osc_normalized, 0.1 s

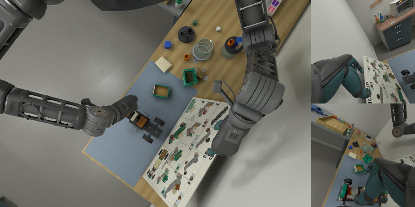R 332 -169 181, -2 -4 -100, -33 94 -3, 47, tips 15 4 124, 15 89 125, 6 43 74, -10 40 66. L 537 67 406, 0 0 -100, -82 57 0, 35, tips 15 -12 124, 15 -81 125, 7 -44 74, -10 -40 66. Base. Camera 492 -100 1040, -16 5 -99, 28 96 1

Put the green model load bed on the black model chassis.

[-0.038, 0.101, -0.041, -0.025, 0.030, 0.107, 0.02, 0.000, 0.000, 0.000, 0.000, 0.000, 0.000, 0.000, 0.000, 0.000, 0.000, 0.000, 0.000, 0.000, 0.000, 0.000, 0.000, 0.000, 0.000, 0.26, 0.000, 0.000, 0.000, 0.000, 0.000, 0.000, 0.000, 0.000, 0.000, 0.000, 0.000, 0.000, 0.000, 0.000, 0.000]
